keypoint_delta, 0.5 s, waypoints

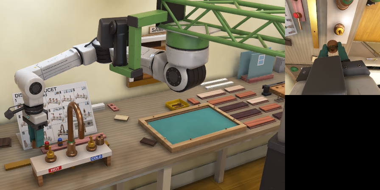R -370 720 1153, -1 100 0, 70 0 -71, 34. Base. Camera 1670, 1 41 91, 100 -3 0

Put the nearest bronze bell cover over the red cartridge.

R546503500525501475477500524 B500500500
